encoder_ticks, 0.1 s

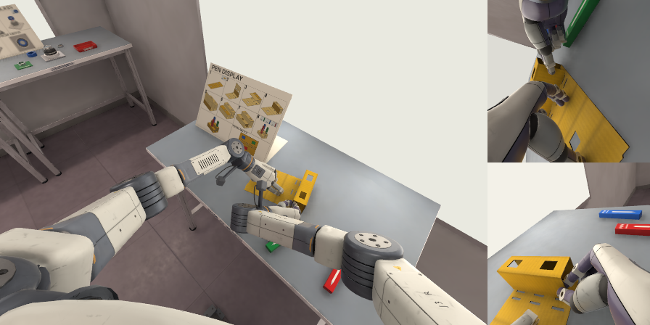R joints 48 -7 -100 57 7 -110 -164, 547 -28 889, 80 -17 -58, -18 -98 3, 0, tips 17 37 124, 17 48 125, 6 45 63, -10 43 56, -22 42 51. L joints 47 19 -58 50 99 -58 -119, 618 76 864, 40 -23 -89, 40 91 -5, 88, tips 9 5 124, 20 -98 125, 7 -98 126, -10 -41 65, -21 -40 58. Torso joints 849. Camera 116 23 1558, 64 19 -75, 29 -96 0
2597,1972,913,2699,2130,797,185,0,17,37,124,17,48,125,6,45,63,-10,43,56,-22,42,51,2583,2268,1386,2612,3177,1394,691,88,9,5,124,20,-98,125,7,-98,126,-10,-41,65,-21,-40,58,849

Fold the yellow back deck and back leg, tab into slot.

2600,1970,915,2690,2135,804,176,0,14,47,120,19,38,121,6,45,63,-11,43,56,-21,41,51,2586,2241,1386,2552,3182,1388,658,87,15,4,125,24,-98,125,7,-98,126,-10,-41,65,-21,-40,58,847
